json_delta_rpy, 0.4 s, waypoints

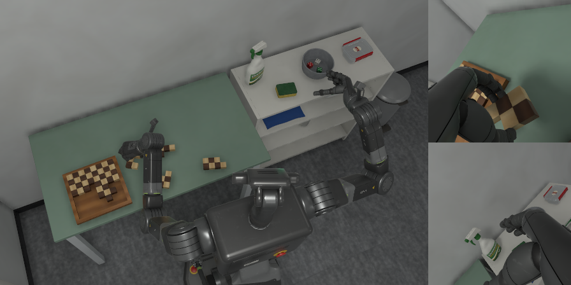R 402 -422 470, 67 60 -44, 63 -77 -9, 96, tips 15 -12 123, 21 106 124, 4 106 125, -13 107 122, -28 104 102. L 526 314 79, 1 2 -100, -46 -89 -3, 46, tips 15 -13 124, 24 -74 125, 6 -74 125, -10 -42 56, -22 -42 51. Base. Camera -262 265 1661, 42 -17 -89, -32 -95 3

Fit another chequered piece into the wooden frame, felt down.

{"right": {"position": {"x": -0.3, "y": -0.2, "z": 0.0}, "rotation": {"roll": -0.1, "pitch": 0.0, "yaw": 0.0}, "thumb": {"thumb_x": -0.1, "thumb_y": 0.1, "thumb_z": 0.0}, "index": {"index_x": 0.0, "index_y": -0.1, "index_z": 0.1}, "middle": {"middle_x": -0.1, "middle_y": -0.1, "middle_z": 0.0}, "ring": {"ring_x": -0.1, "ring_y": -0.1, "ring_z": 0.0}, "little": {"little_x": 0.0, "little_y": -0.1, "little_z": 0.1}}, "left": {"position": {"x": -26.7, "y": 20.7, "z": -0.7}, "rotation": {"roll": -0.3, "pitch": 0.3, "yaw": -29.7}, "grip": 0.33, "thumb": {"thumb_x": 1.0, "thumb_y": -18.9, "thumb_z": -3.0}, "index": {"index_x": -1.0, "index_y": 9.1, "index_z": -1.0}, "middle": {"middle_x": -0.2, "middle_y": 9.2, "middle_z": -2.3}, "ring": {"ring_x": 0.0, "ring_y": -1.0, "ring_z": -1.0}, "little": {"little_x": 0.3, "little_y": 0.0, "little_z": -0.1}}}
